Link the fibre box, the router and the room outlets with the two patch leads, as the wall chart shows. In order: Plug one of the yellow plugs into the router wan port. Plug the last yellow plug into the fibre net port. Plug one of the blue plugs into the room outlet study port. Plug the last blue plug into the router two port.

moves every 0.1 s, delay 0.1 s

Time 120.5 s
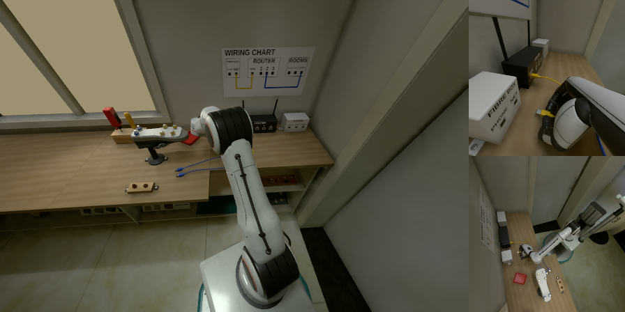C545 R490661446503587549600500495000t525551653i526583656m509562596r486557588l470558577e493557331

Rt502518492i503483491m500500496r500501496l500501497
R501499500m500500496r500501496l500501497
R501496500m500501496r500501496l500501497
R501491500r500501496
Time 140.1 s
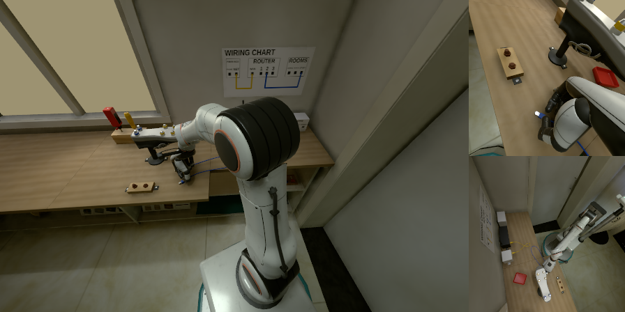C544 R434658370508594467438531572000t525551654i526583657m509561605r486557594l470556585e504537297

R502500498
R503500498
R503501498t499499501
R502501498
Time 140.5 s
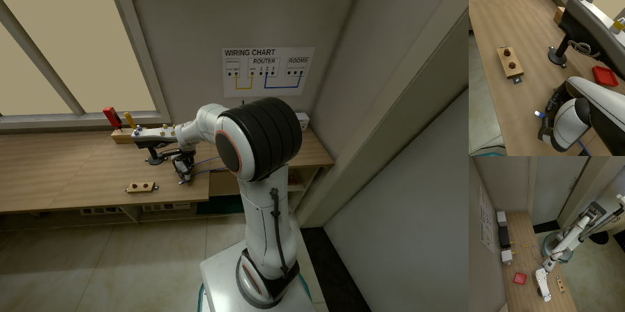C544 R434658369508594466439531573000t525551654i526583657m509561605r486557594l470556585e504536297

R502501497
R502502497
R502502498t500500501
R502502499
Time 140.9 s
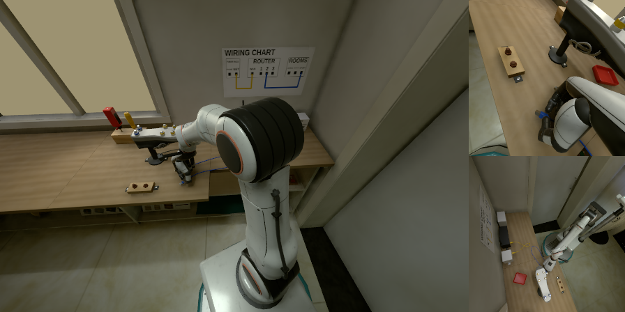C544 R435659368508594466439531573002t524549655i526583657m509561605r486557594l470556585e505536296

R502502499
R502501498
R502500498
R502500498t500501500
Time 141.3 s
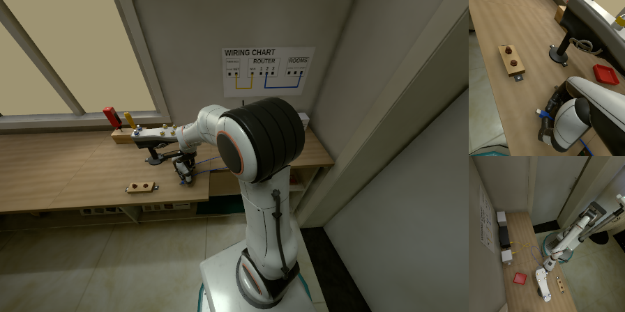C544 R435659368508594467439531573001t524549655i526583657m509561605r486557594l470556585e505536296

R502501498i499500500
R502501498500500501500t500501499
R503501497502500505500t501501499
R504502496505501509500
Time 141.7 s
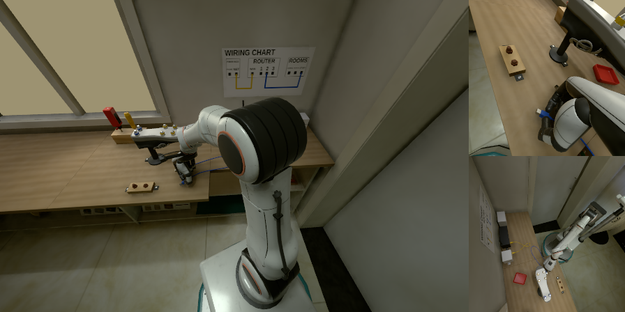C545 R436660367507594467438530573001t524550655i525583657m509561605r486557594l470556585e505536295

R505502496505501512500t501501499
R504502497504501514500
R504502498503502514500t500502499
R505502499501502514500
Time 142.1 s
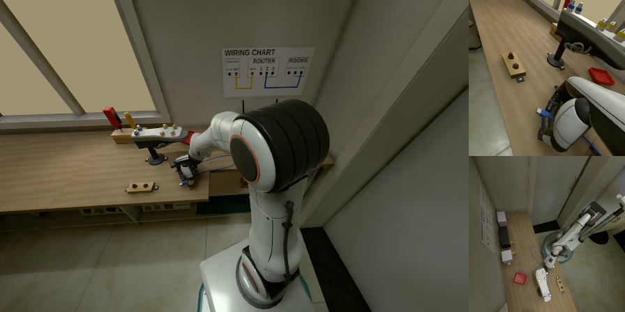C544 R436661366490596473435514575001t525550654i525584657m509562605r486557594l470556585e510534291

R505502499500501514500
R504503499497501515500t500501500
R504503499492501516500
R503503501493501512500i500499500
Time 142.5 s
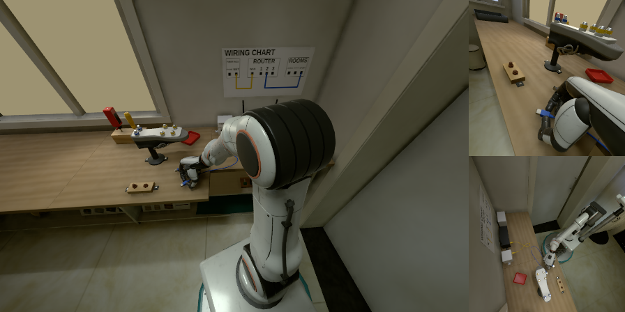C544 R436661366467589470435501576001t525550654i525584657m509562605r486557594l470556585e511535294

R502502501497501506500
Ri500499500
R500501499499500500500t499501500
hold
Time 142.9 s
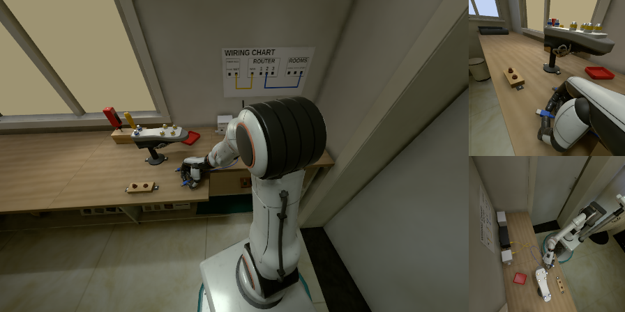C544 R436661366462587468435500576001t525550654i525583657m509562605r486557594l470556585e511535296

hold
hold
Rt500508497i501492497m500500498r500500498l500500498
Rt501514493i502486493m500500495r500500496l500500496
Rt502519491i504482490r500500496l501500496
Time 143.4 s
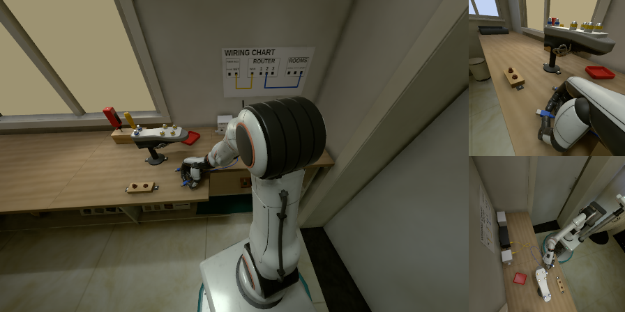C544 R436661366462587467435500576000t525551654i526582656m509562604r486557592l470556583e511535296

Rm500500495r500500496l501501496
Rm500500496r500500496l501501496
R500500500m500500496r500501496
R500497500m500500496r500501496l500501497
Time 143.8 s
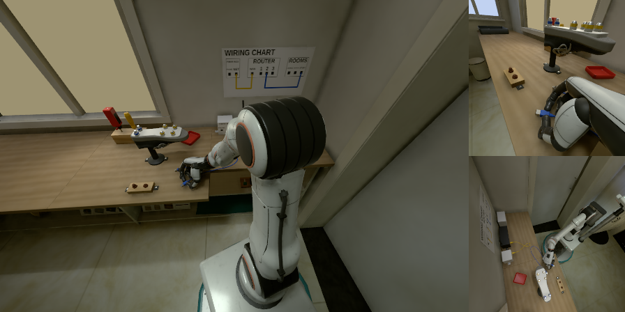C544 R437661366462587467435500576000t525552654i529582656m509562597r486557586l470557578e511535296

R500494500m500500496r500501496l500501497
R500486500t502515493i500485492m500500496r500501496l500501497
R500479500t501510495i498489494m500500496r499501496l500501497
R501481500t501508496i498491495m500501496l500501497
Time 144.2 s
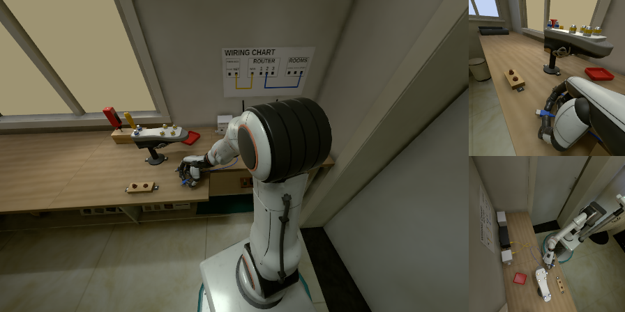C545 R436657366462587467435500576000t525552654i528582657m509562592r486558582l470558574e512535294

R501492500t502510495i500489494r499502498l500501498
Rt502512495i502488494m500502498l500501499
Rt501508497i501492496r500502499
Rr500502499
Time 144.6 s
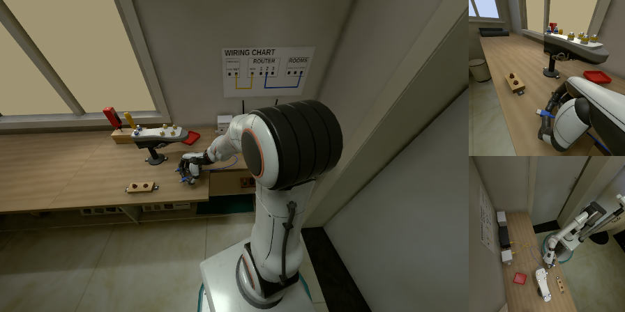C544 R436654366462587467435500576000t525551654i526582656m509564588r486560579l469559572e513534291

hold
R502498501
R506495505
R512490511500501500500
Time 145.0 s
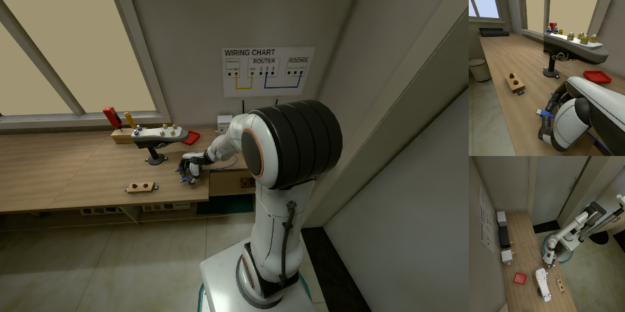C544 R438653367462587467435500576001t525551654i526582656m509564588r486561579l469560572e514534291

R521482521499503499500
R529477529498506499500
R536475534496510497500t502509496i502491496m500500501
R539475536495513496500t502511495i502489494
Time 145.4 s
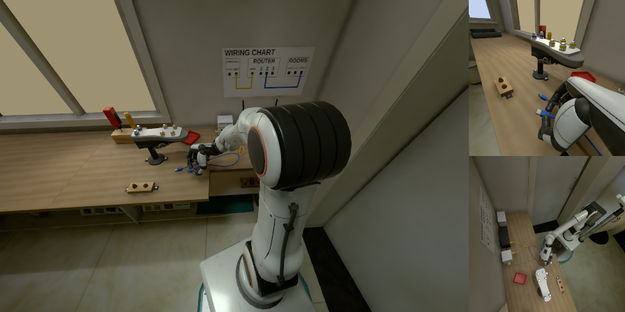C545 R447646376461586468440502580001t525551654i526582656m509564588r486561579l469560572e515534291

R540476538495516495500t502513494i502487493
R540479539494517495500t502515493i503486492
R541482540494519495500t502517492i503484491
R542485540494520495500t503518491i504483490
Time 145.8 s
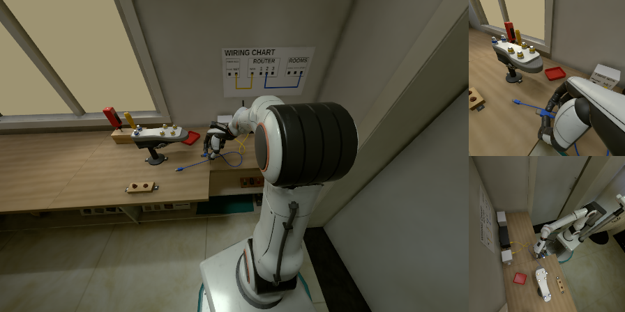C545 R466636395458586471465515593000t525551654i526582656m509564589r486561579l469560572e518534292

R542488540495521494500
R542491539496522494500
R544493538497523494500i500482490
R546495535498524494500
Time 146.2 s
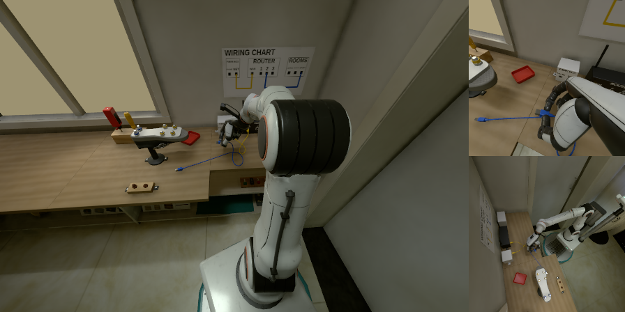C545 R482632410455586477494523597000t526552654i530582656m509564589r486561579l469560572e519535296

R548496532500525494500
R550498529501525494500
R553499525501525494500
R554500522501525494500
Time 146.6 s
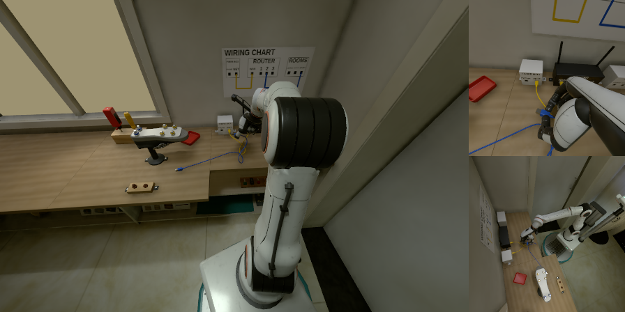C545 R503631424455589491530524592000t526552654i526582656m509564589r486561579l469560572e520536299

R554502518501525494500
R554503516502525493500
R555503513502525493500
R556504511502525494500
